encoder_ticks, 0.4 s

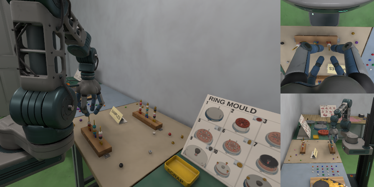R joints 69 -117 -3 130 0 53 2, 302 46 141, 0 0 -100, 70 72 0, 36, tips 0 -28 157, 28 0 158, 0 27 157, -28 0 158. Torso joints 572. Base. Camera 79 -560 442, 64 71 -31, 76 -65 7
2836,718,2015,3529,2048,2648,2069,36,0,-28,157,28,0,158,0,27,157,-28,0,158,572,0,0,2048

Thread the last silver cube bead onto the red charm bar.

2879,872,2018,3544,2049,2628,1813,37,0,-28,157,28,0,158,0,27,157,-28,0,158,572,0,0,2048
